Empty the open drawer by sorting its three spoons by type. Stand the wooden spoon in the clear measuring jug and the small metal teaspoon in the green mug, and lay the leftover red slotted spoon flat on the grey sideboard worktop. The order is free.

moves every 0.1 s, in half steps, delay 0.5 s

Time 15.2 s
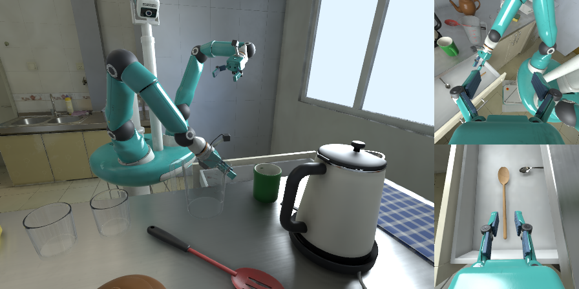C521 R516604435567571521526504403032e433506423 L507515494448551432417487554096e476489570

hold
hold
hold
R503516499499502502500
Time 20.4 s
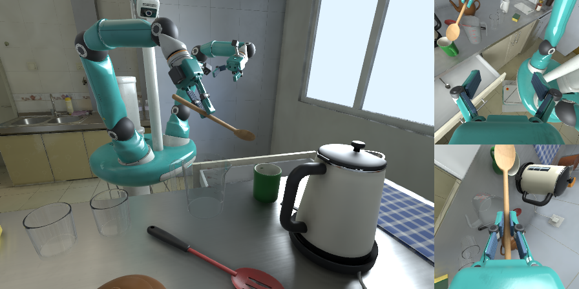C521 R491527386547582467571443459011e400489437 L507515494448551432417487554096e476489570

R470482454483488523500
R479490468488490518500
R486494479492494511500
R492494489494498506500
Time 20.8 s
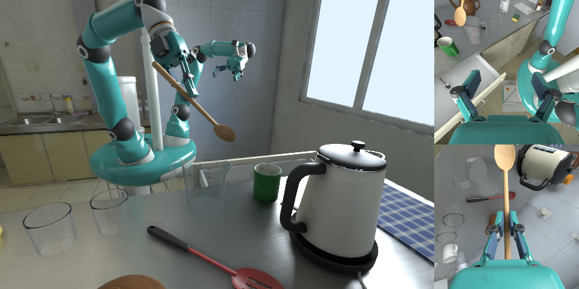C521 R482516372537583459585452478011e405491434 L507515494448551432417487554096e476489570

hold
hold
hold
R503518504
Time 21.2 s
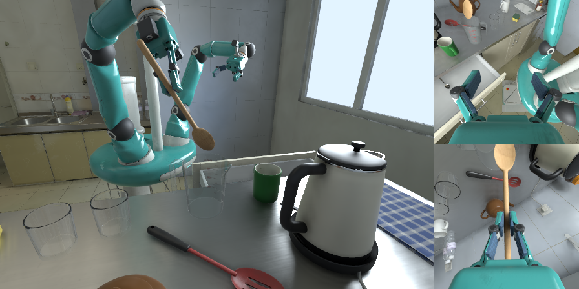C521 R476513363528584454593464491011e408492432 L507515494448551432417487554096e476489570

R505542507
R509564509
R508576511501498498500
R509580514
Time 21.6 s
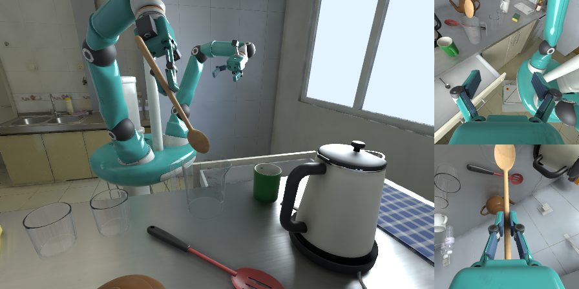C521 R475512362527584452593465492011e408492431 L507515494448551432417487554096e476489570

R509576514
R508568511
R506560510
R506552510
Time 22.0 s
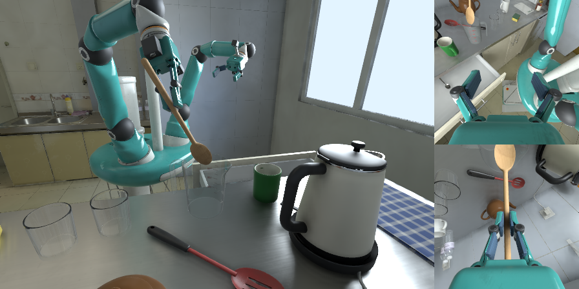C521 R477526364527583452593465492011e404491433 L507515494448551432417487554096e476489570

R505544507
R504536505
R504530505
R502522505
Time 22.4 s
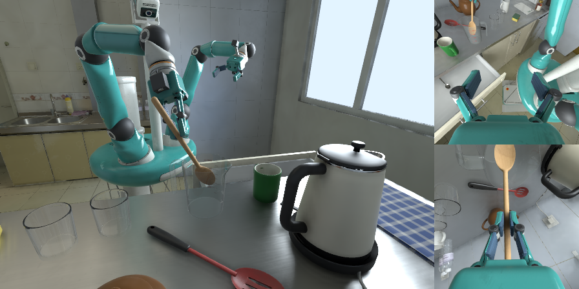C521 R479540366528584453593465492011e402491433 L507515494448551432417487554096e476489570

R500514504
hold
R500500500500500500517
hold
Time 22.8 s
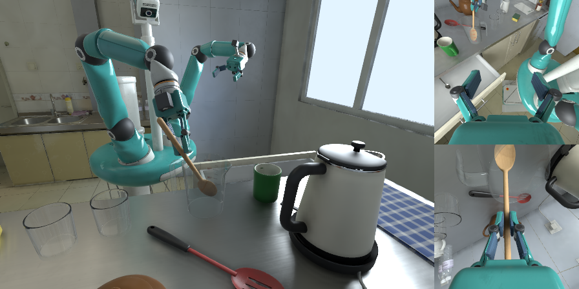C521 R480550367528584453593465492011e403492432 L507515494448551432417487554096e476489570

hold
hold
hold
hold
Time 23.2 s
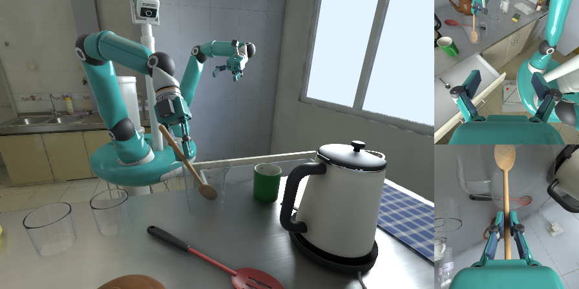C521 R481553368528584453593465492011e403492432 L507515494448551432417487554096e476489570

hold
hold
R493480510 L509514491504496497460
R486462522 L522532480509492496460
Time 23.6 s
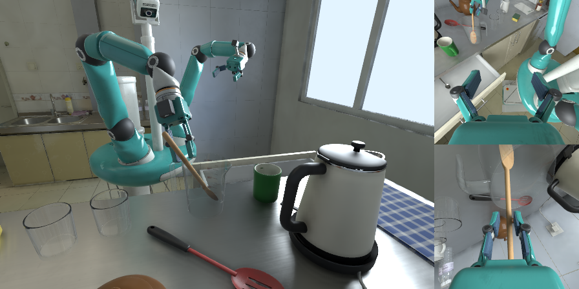C521 R481553368528584453593465492028e403492432 L507515494448551432417487554096e476489570

R479440534 L535550469515488492460
R470426543 L547564459516484491460
R454424548 L552574453516482491460
R441430550 L554576454516480491500
R433442548 L552576453514480491500
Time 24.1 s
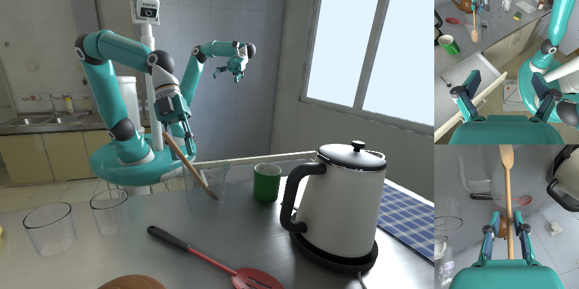C521 R479549370528583453593465492028e401491433 L510519492450554432415487551094e477490569

R433454544 L552576453511480492500
R446468532 L552576453511480492500
R465478520 L554576454510480494500
R484490509 L555576452507478495500
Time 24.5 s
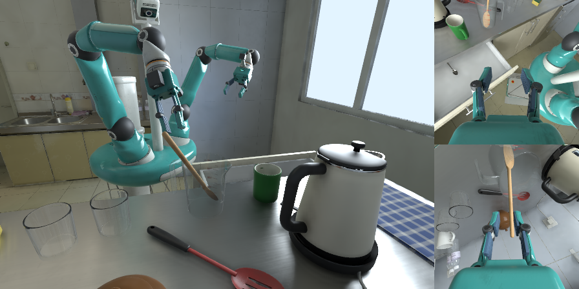C521 R470534380528583452593464493028e390488441 L521535482462565434409487539045e484491562

L553578451506478494500
L553576451503480495500
L552576453503480495500
L552576453502478496500
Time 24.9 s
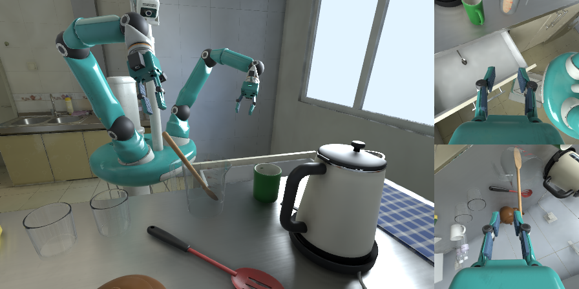C521 R459526387528583452593464493028e378488446 L532552472475572435404488525046e492495554

L551576452500478496500
R497498501 L551578452500478496500
L550578454500478496500
L550578454498476495500
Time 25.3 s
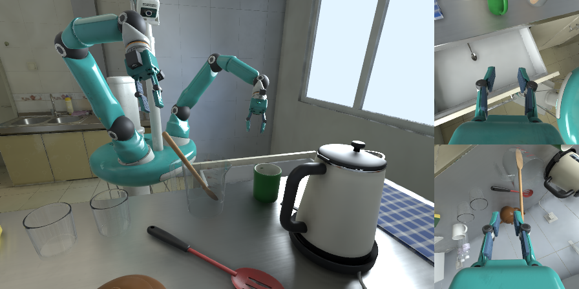C521 R458526387528584453593465492028e378488446 L543569461486575435401491510046e501502545

L550578454497476494500
L550580454497476494500
L549578456497476494500
L542574459497478494500
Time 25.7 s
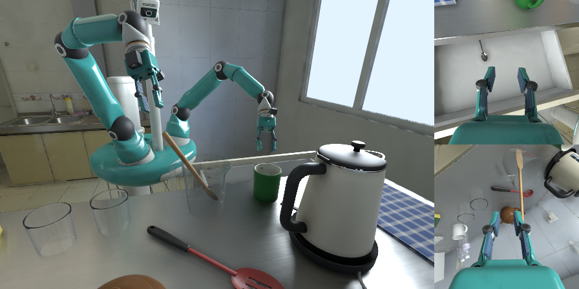C521 R458526387528584453593465492028e378488446 L554586451498576435400493495046e509512535

L538564463497478494500
L529548472497482494500
L518530483497488494500
L509512491
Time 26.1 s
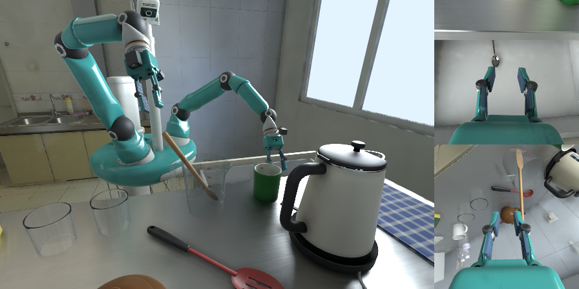C521 R458526387528584453593465492028e378488446 L565604441512574434402496478046e515525525

hold
hold
hold
hold
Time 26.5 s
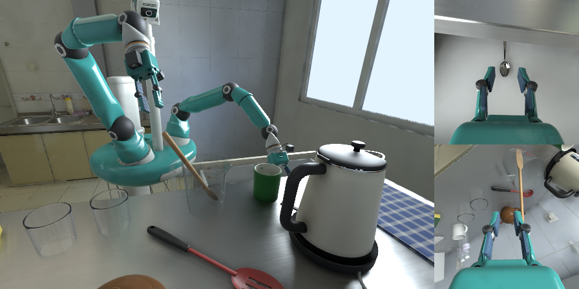C521 R458526387528584453593465492028e378488446 L571615435522573435406499467046e517534519

hold
L497496501
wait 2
L500496500
hold
L500498500
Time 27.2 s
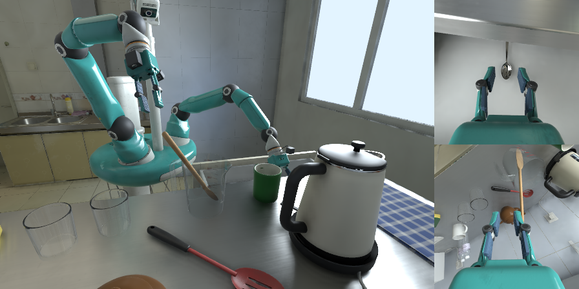C521 R458526387528584453593465492028e378488446 L572616434524572435406500466046e517535518

L502512496
L505528491
L504538488
L505536487500502500500
L505530487
L505524487
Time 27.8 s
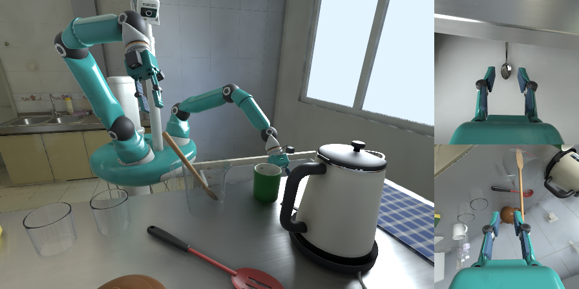C521 R458526387528584453593465492028e378488446 L572616434524572435406500466046e518536518

L503518490
L501512494
hold
hold
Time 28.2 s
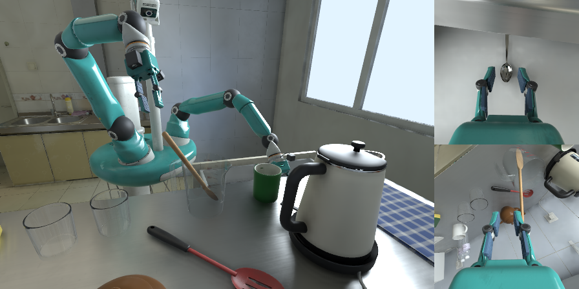C521 R458526387528584453593465492028e378488446 L573624431523572435406500467046e519544514

L500498500500500500460
L500498500500500500460
L498498499500500500460
L497496501500500500460
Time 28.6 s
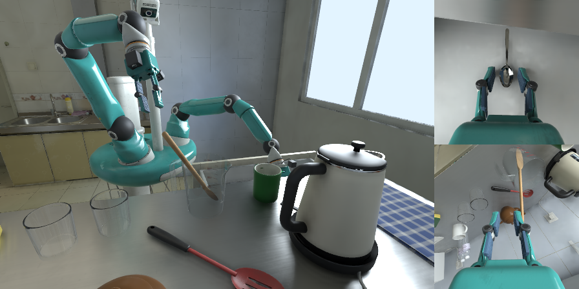C521 R458526387528584453593465492028e378488446 L573628429523572435406500467046e519548513

hold
L500498500
hold
hold
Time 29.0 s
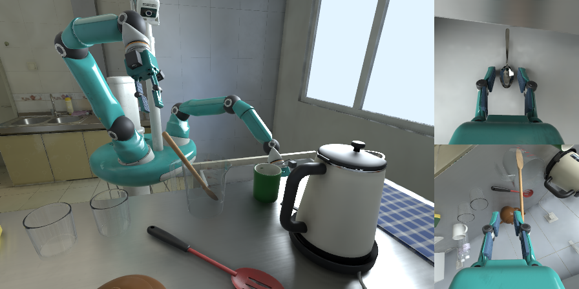C521 R458526387528584453593465492028e378488446 L574628429523572435406500467036e519548513

hold
hold
L497490510
L493480521
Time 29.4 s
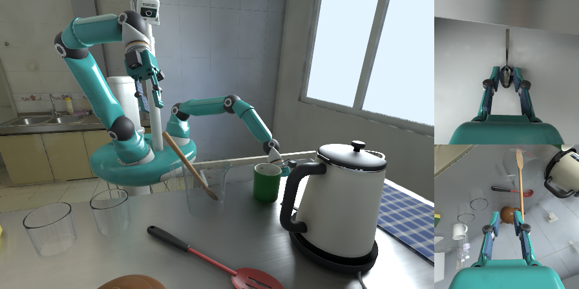C521 R458526387528584453593465492028e378488446 L573628429523572435406500467027e519548513

L492470536
L487462550
L482454563
L480448575
L479438582
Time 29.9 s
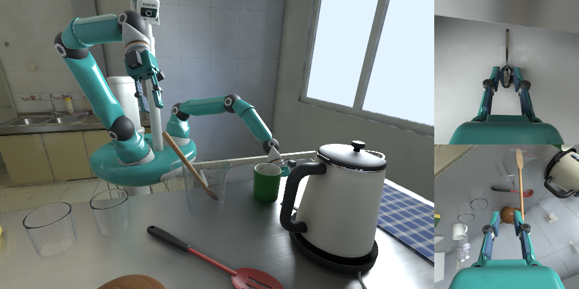C521 R458526387528584453593465492028e378488446 L573627431523572435406500467027e519545514

L477430581500502500500
L479424568504510497500
L482422547506522492500
L488432523508528486500
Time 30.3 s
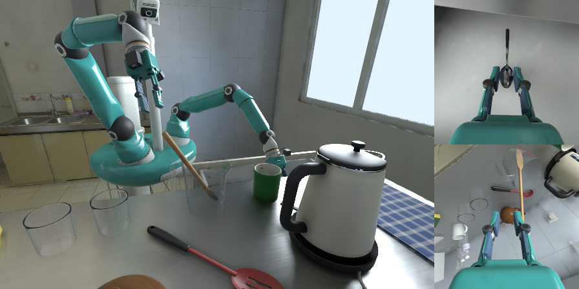C521 R458526387528584453593465492028e378488446 L570618444524572434406500466027e519531525

L491442504508530481500
L493448492507532479500
L494450486507532479500
L494454481507530479500
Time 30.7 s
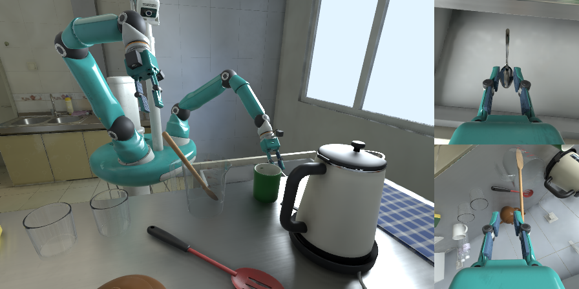C521 R458526388528584453593465492028e378488446 L566604457522572434404503471027e515519535

L494454481505530478500
L493454478506530476500
L494456477506530476500
L492458473506530476500
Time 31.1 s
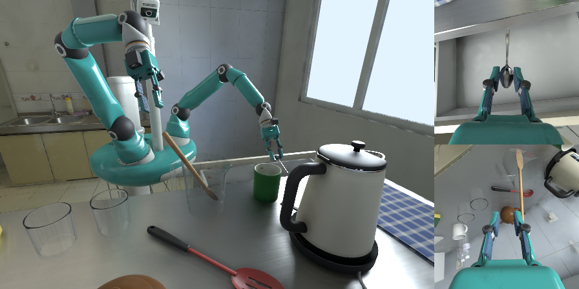C521 R458526387528584453593465492028e378488446 L564592458517573434402517494027e510512540

L492458473504530475500
L493458471504528475500
L493458471504528475500
L491460470504530475500
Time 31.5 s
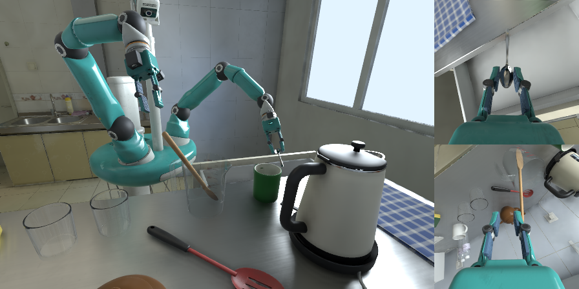C521 R458526387528584453593465492028e378488446 L563582453514574434409536520027e507510537

L492460468504528475500
L490460468504528475500
L490460468503528474500
L490462468503528474500
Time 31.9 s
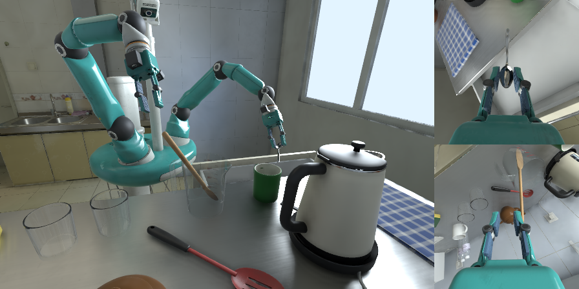C521 R458526387528584453593465492028e378488446 L561573447514574434424550540027e505509534

L490464468503528474500
L489464465501528473500
L489464465501526473500
L488464464501526473500
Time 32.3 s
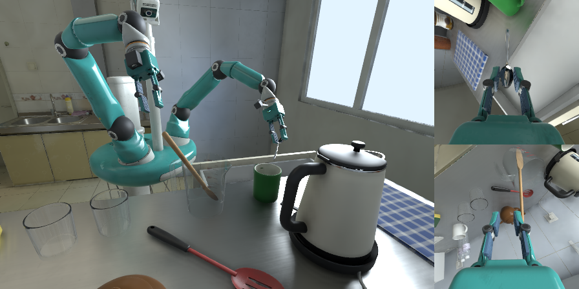C521 R458526387528584453593465492028e378488446 L560565440513573433445562556027e504508530

L488466464502526471500
L489468462502526471500
L489470462501526473500
L486474463499528472500
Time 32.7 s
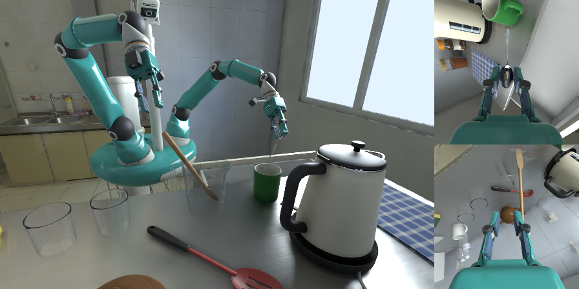C521 R458526387528584453593465492028e378488446 L558558432514572431471569566027e502509526

L486474463499526472500
L485474460499526472500
L485478460500526470500
L485480460497524471500
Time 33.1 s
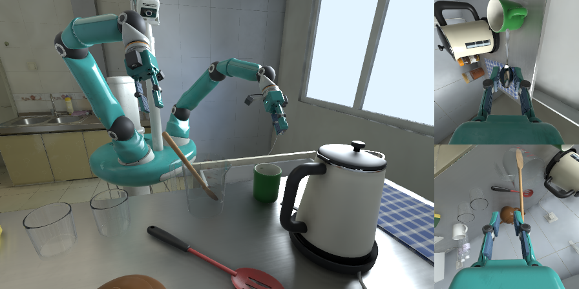C521 R458526387528584453593465492028e378488446 L555551424514570430500571570027e501511520

L485482460497524471500
L487486461497524471500
L487488461497524471500
L486490463499524472500
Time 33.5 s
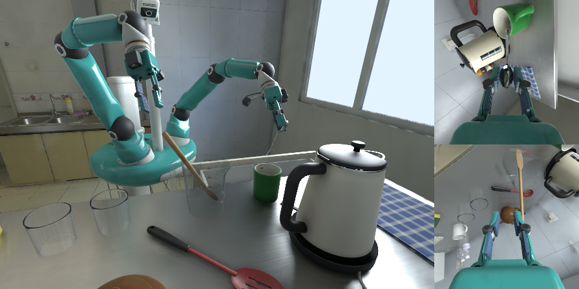C521 R458526387528584453593465492028e378488446 L552547415514567427529568567027e499513515

L487492468498522474500
L490496476499516481500
L492496485498510487500
hold
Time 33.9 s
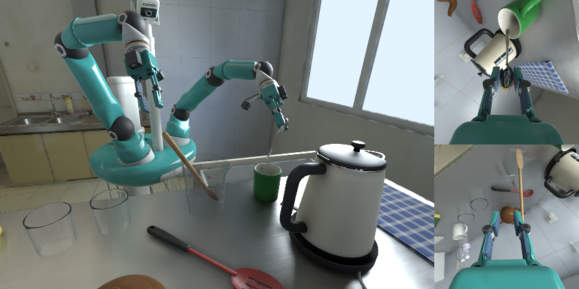C521 R458526387528584453593465492028e378488446 L549544407514562423555560559027e498516509

L498496499
L499498502500500500500
hold
L500500500
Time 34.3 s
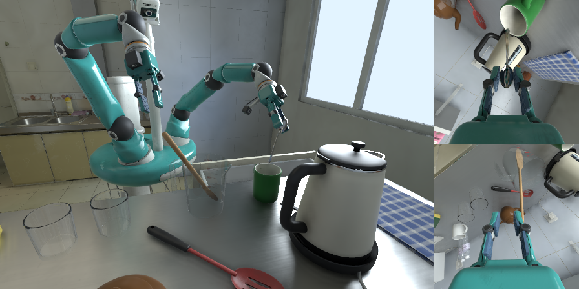C521 R458526387528584453593465492028e378488446 L547544401514559421570551550027e498519505

L496514498
L493532496
L491548495501500498500
L489558494
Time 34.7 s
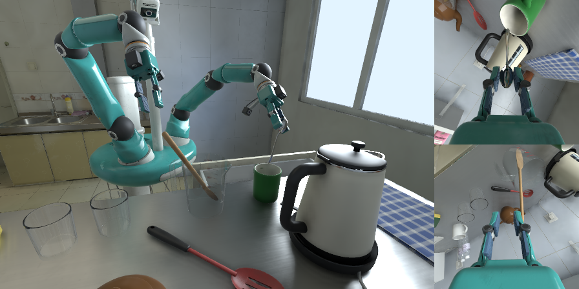C521 R458526387528584453593465492028e378488446 L547544401514559420570551550027e498519505

L489560494
L489554494
L491546495502500501500
L492538498
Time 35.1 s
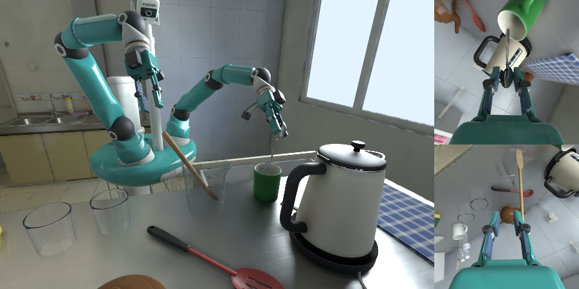C521 R458526387528584453593465492028e378488446 L546549400514559420570551550027e498519506

L494530499
L495524497
L495518497
L496512498
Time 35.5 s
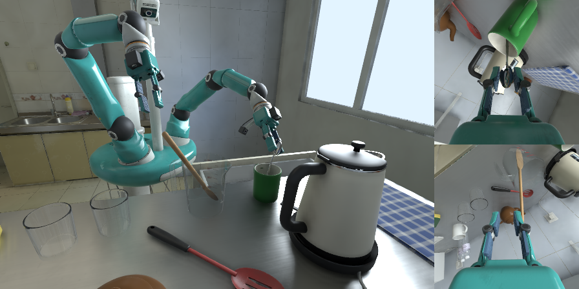C521 R458526387528584453593465492028e378488446 L544562399514559421571550550027e498519506

L497508501
hold
hold
L499506502502500501518
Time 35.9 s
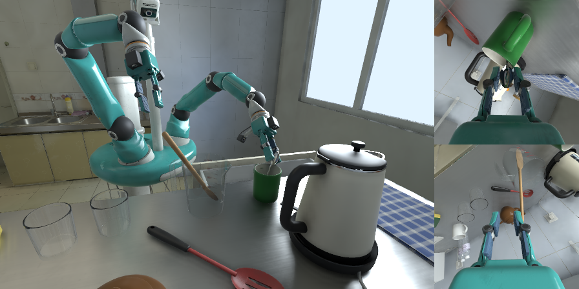C521 R458526387528584453593465492028e378488446 L543569398514560421571550550027e499521505

hold
hold
hold
hold
hold
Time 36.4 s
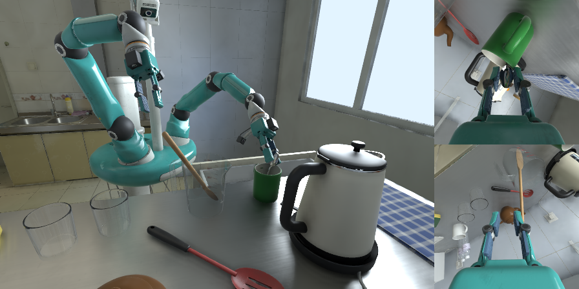C521 R458526388528584453593465492028e378488446 L543569398514559421571550550027e499521505

hold
L496492507
L496486516
L494476528
